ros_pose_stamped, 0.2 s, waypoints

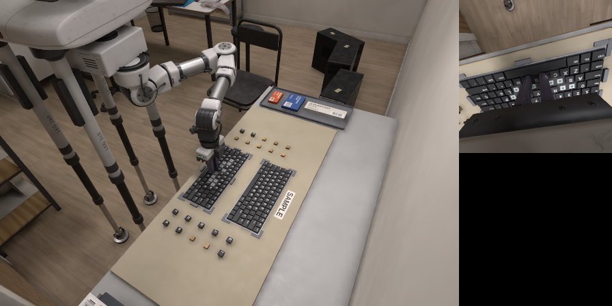R 534 -44 30, 0 0 -100, 11 99 0, 17. Base. Camera 921 -640 807, -33 62 -71, 91 42 -5
pose: {position: {x: 0.5344, y: -0.0435, z: 0.0298}, orientation: {x: -0.053, y: -0.999, z: 0.001, w: 0.001}}
gripper: {position: 0.0165}
base: {forward: 0.0000, left: 0.0000, turn_left: 0.000}

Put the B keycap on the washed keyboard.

pose: {position: {x: 0.5344, y: -0.0435, z: 0.0298}, orientation: {x: -0.052, y: -0.999, z: 0.000, w: -0.001}}
gripper: {position: 0.0215}
